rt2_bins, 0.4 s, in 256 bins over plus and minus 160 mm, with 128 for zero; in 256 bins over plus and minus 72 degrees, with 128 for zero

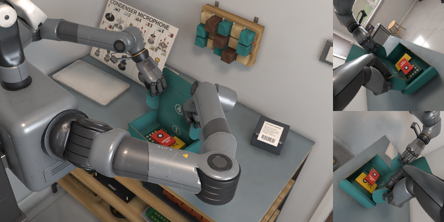R 534 -193 181, 21 0 -98, 3 100 1, 1, tips 17 33 123, 24 50 123, 6 51 123, -13 53 120. L 550 20 181, 21 -2 -98, 9 100 0, 1, tips 14 -35 123, 24 -51 123, 6 -53 124, -14 -58 120. Camera -245 -700 1059, 58 47 -67, 67 -73 7

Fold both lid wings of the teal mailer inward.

0 130 116 131 129 128 160 192 128 117 128 130 142 129 128 140 129 127 137 128 130 139 131 128 128 96 196 130 139 128 129 116 129 128 116 129 127 118 129
